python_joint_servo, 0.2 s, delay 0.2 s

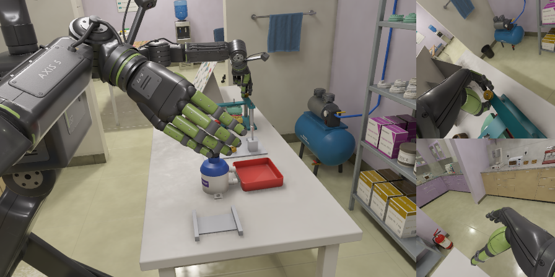R joints 93 80 -61 142 55 -106 141, 418 -344 328, 73 18 -66, 24 -97 0, 96, tips 15 -12 123, 21 106 124, 4 106 125, -13 107 122, -28 104 102. L joints 88 37 -90 41 53 -79 79, 653 482 121, 0 1 -100, -34 -94 -1, 23, tips 7 -27 124, 33 -61 126, 12 -70 125, -10 -41 62, -21 -41 56. Torso joints 434. Base. Camera 355 -784 497, 9 91 -41, 99 -13 -6
right.servo_j([1.623, 1.389, -1.073, 2.484, 0.955, -1.848, 2.455])
right.gripper.move(0.096)
right.move_thumb(0.015, -0.012, 0.123)
right.move_index(0.021, 0.106, 0.124)
right.move_middle(0.004, 0.106, 0.125)
right.move_ring(-0.013, 0.107, 0.122)
right.move_little(-0.028, 0.104, 0.102)
left.servo_j([1.539, 0.637, -1.565, 0.719, 0.923, -1.385, 1.373])
left.gripper.move(0.023)
left.move_thumb(0.007, -0.027, 0.124)
left.move_index(0.033, -0.061, 0.126)
left.move_middle(0.012, -0.070, 0.125)
left.move_ring(-0.010, -0.041, 0.062)
left.move_little(-0.021, -0.041, 0.056)
torso.move(0.434)
base.move(0.000, 0.000, 0.000)

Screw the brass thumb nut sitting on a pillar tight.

left.servo_j([1.539, 0.636, -1.565, 0.717, 0.923, -1.384, 1.372])
left.gripper.move(0.022)
left.move_thumb(0.022, -0.029, 0.124)
left.move_index(0.021, -0.068, 0.126)
left.move_middle(-0.001, -0.062, 0.125)
left.move_ring(-0.010, -0.041, 0.061)
